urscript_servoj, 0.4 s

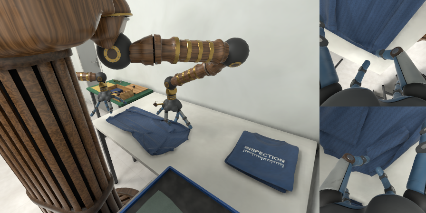R joints 69 87 -127 126 63 -63 92, 464 -332 83, 0 0 -100, 90 -45 0, 34, tips 0 -27 179, 146 0 157, 0 27 179, -146 0 158. L joints 59 71 -113 120 61 -81 121, 521 220 88, 0 0 -100, -60 -80 0, 32, tips 0 26 179, 146 0 157, 0 -26 179, -143 0 161. Torso joints 441. Base. Camera -422 -579 694, 83 31 -47, 31 -95 -8
servoj([1.1966, 1.5138, -2.2091, 2.2014, 1.1069, -1.1081, 1.5973]) # right
rq_move(211) # right
set_thumb([0.000, -0.027, 0.179]) # right
set_index([0.146, 0.000, 0.157]) # right
set_middle([0.000, 0.027, 0.179]) # right
set_ring([-0.146, 0.000, 0.158]) # right
servoj([1.0325, 1.2370, -1.9754, 2.0971, 1.0715, -1.4091, 2.1067]) # left
rq_move(213) # left
set_thumb([0.000, 0.026, 0.179]) # left
set_index([0.146, 0.000, 0.157]) # left
set_middle([0.000, -0.026, 0.179]) # left
set_ring([-0.143, 0.000, 0.161]) # left
set_torso([0.441])
set_base([0.000, 0.000, 0.0000])

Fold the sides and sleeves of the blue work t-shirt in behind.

servoj([1.1997, 1.5085, -2.2178, 2.2219, 1.0686, -1.1081, 1.6105]) # right
rq_move(230) # right
set_thumb([0.000, -0.018, 0.175]) # right
set_index([0.142, 0.000, 0.161]) # right
set_middle([0.000, 0.014, 0.174]) # right
set_ring([-0.142, 0.000, 0.162]) # right
servoj([1.0079, 1.2503, -1.9823, 2.0954, 1.0810, -1.3972, 2.0100]) # left
rq_move(219) # left
set_thumb([0.000, 0.025, 0.179]) # left
set_index([0.146, 0.000, 0.158]) # left
set_middle([0.000, -0.024, 0.179]) # left
set_ring([-0.146, 0.000, 0.158]) # left
set_base([0.000, 0.000, 0.0004])
